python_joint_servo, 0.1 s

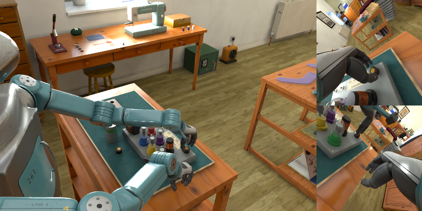R joints 79 2 -92 57 -115 47 -153, 581 60 104, 0 0 -100, 81 58 0, 32, tips 15 23 125, 21 70 126, 4 70 126. L joints 58 14 -37 52 6 -79 61, 652 281 90, 0 0 -100, -76 -66 0, 36, tips 15 -21 125, 21 -72 125, 4 -72 125. Torso joints 472. Base. Camera 419 -603 915, 9 82 -56, 100 -9 3
right.servo_j([1.382, 0.038, -1.607, 0.991, -2.015, 0.817, -2.663])
right.gripper.move(0.032)
right.move_thumb(0.015, 0.023, 0.125)
right.move_index(0.021, 0.070, 0.126)
right.move_middle(0.004, 0.070, 0.126)
left.servo_j([1.016, 0.243, -0.641, 0.916, 0.102, -1.372, 1.057])
left.gripper.move(0.036)
left.move_thumb(0.015, -0.021, 0.125)
left.move_index(0.021, -0.072, 0.125)
left.move_middle(0.004, -0.072, 0.125)
torso.move(0.472)
base.move(0.000, 0.000, 0.000)

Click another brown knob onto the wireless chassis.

right.servo_j([1.381, 0.038, -1.608, 0.988, -2.015, 0.816, -2.664])
right.move_index(0.021, 0.071, 0.125)
right.move_middle(0.004, 0.070, 0.125)
left.servo_j([1.072, 0.269, -0.650, 0.997, 0.132, -1.512, 1.068])
left.move_thumb(0.016, -0.021, 0.125)
left.move_index(0.022, -0.072, 0.125)
